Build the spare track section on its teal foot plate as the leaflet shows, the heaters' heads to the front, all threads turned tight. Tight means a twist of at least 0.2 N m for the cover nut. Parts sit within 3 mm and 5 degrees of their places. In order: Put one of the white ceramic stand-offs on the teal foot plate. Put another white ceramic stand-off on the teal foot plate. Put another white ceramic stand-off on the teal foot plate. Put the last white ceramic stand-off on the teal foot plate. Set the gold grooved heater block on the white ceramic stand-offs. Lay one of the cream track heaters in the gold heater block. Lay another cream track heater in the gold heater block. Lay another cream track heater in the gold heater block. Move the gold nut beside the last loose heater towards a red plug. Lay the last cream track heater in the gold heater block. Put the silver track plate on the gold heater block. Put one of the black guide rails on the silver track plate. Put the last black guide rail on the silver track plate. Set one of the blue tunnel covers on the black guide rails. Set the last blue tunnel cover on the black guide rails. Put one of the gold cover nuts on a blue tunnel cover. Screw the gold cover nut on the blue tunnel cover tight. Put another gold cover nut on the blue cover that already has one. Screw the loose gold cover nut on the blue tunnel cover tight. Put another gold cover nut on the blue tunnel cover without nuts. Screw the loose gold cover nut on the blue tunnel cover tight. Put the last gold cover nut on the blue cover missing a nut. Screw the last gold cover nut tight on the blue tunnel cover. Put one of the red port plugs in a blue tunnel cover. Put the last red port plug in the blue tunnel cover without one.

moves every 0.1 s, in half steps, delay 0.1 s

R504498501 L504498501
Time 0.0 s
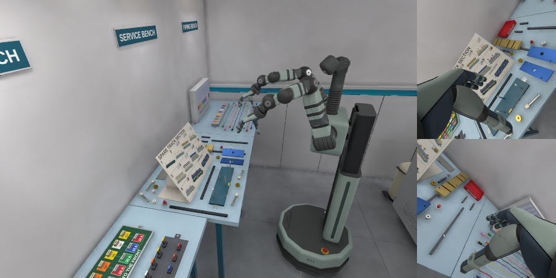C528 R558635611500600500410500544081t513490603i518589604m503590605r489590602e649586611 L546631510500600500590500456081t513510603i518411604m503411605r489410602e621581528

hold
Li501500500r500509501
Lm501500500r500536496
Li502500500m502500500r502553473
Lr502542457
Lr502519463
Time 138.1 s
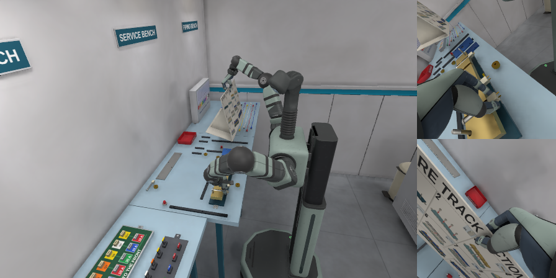C528 R530612627524597493407525525000t512532604i517542605m504543605r490541602e580584573 L511695471517598495475500403006t512475605i513451606m506462552r491464547e521603403

Li500499500
Lt500505500i499495500
Li499493500m500500502r500501504
Lt501503500m500501506r500503505
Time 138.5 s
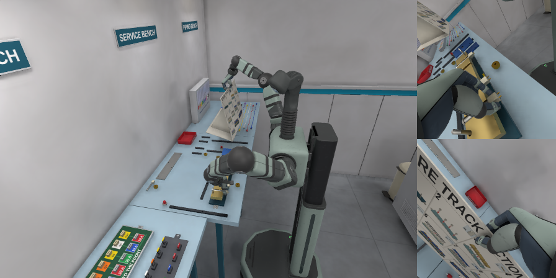C528 R530612627524597493407525525000t512532604i517542605m504543605r490541602e580584573 L511695471517598495475500403013t512479605i513446606m506462553r491464547e521603403

Lt501500500m500501504r500502506
Lt500498500m500501505r500501505
Li500501499m499499503
L503492499m499499503r500500502
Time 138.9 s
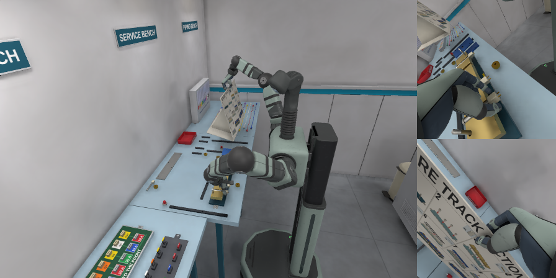C528 R530612627524597493407525525000t512532604i517542605m504543605r490541602e580584573 L511695471517598495475500403013t513479605i512443606m506463559r491466554e521603403

L503478499m500500502
L501460498m500500502
L503446499
L503446499m500500501
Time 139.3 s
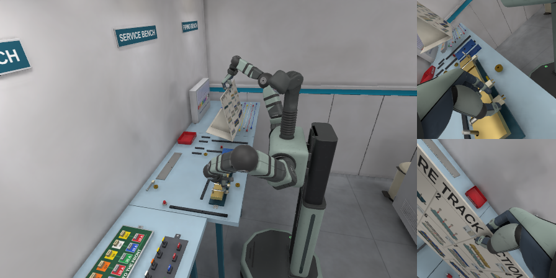C528 R530612627524597493407525525000t512532604i517542605m504543605r490541602e580584573 L511687472517598495475500403012t512478605i512444605m505463561r491466555e526600401

L503456497
L501470498m500500501
hold
hold
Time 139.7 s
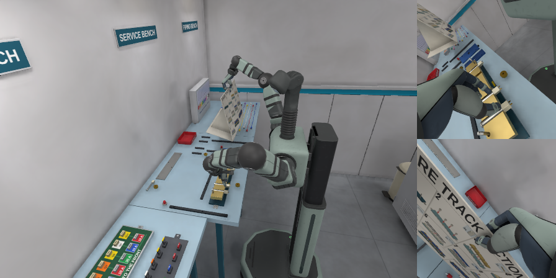C528 R530612627524597493407525525000t512532604i517542605m504543605r490541602e580584573 L511681471517598495475500403012t512478605i512444605m505463562r491466555e529598399

hold
hold
hold
hold
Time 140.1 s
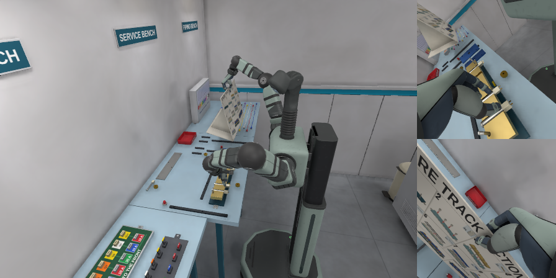C528 R530612627524597493407525525000t512532604i517542605m504543605r490541602e580584573 L511681471517598495475500403012t512478605i512444605m505463562r491466555e529597399

L503500497
hold
hold
B501499500
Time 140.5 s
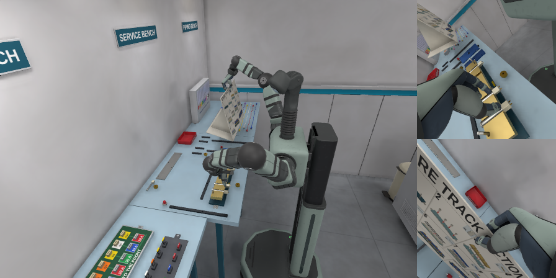C528 R530612627524597493407525525000t512532604i517542605m504543605r490541602e580584573 L511681471517598495475500403012t512478605i512444605m505463562r491466555e529598399

B508495500
Ri498481490r501495497 B520489499
B532483499
B536480499
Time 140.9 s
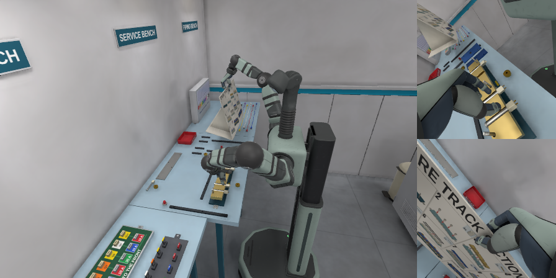C528 R527611630523597494406524526000t513532604i518542605m504543605r490541602e576584577 L508680475517598496475500403012t512478605i512444605m505463562r491466555e526598403

B533481499
B522487499
hold
Rr500497498
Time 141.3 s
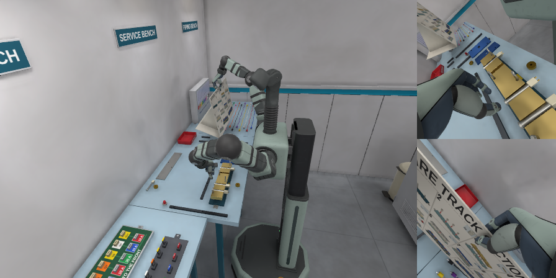C528 R514614644524597492407526526000t513532604i518542605m504542605r490540601e566584588 L495681488518598494475499403012t512478605i512444605m505463562r491466555e515597414

hold
hold
hold
hold
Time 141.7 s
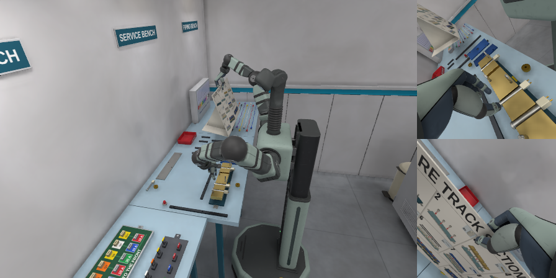C528 R517611640523597493407524526000t513532604i518542605m504543605r490542602e566584587 L498680485517598495475500403012t512478605i512444605m505463562r491466555e515597413

hold
hold
L507498494502500501500
hold
